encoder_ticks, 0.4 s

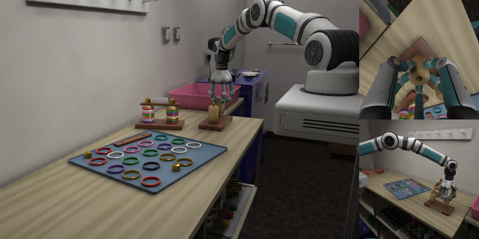R joints 47 64 52 0 64 -136, 552 -522 114, 0 0 -100, 1 100 0, 39, tips 0 -27 146, 26 -9 146, 17 23 146, -16 23 146, -26 -9 146. Torso joints 741. Base. Camera 36 965 443, 43 -86 -27, -89 -45 0
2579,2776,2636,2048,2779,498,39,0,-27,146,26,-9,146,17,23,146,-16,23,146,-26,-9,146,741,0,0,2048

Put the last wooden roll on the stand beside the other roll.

2580,2794,2635,2047,2760,498,25,0,-8,136,0,2,131,2,-1,130,0,1,131,0,0,131,741,0,0,2048
